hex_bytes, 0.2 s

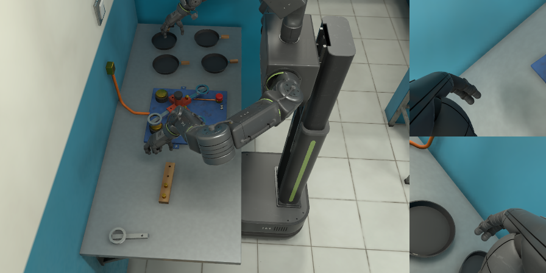R -144 1162 1444, 0 100 0, -98 0 -20, 68, tips 13 -1 105, 20 80 105, 5 80 105, -8 34 55, -18 33 50. L -168 1199 820, 2 100 -6, 99 -1 12, 69, tips 12 2 104, 20 -79 105, 5 -80 106, -9 -34 55, -18 -33 50. Base. Camera 1279, 0 81 59, 100 0 0

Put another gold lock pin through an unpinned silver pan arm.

8008008008008008002908008008008008008008008008008008008008008008005D7852867814843A1125A800800800800800800800800800800800800800800800800800800
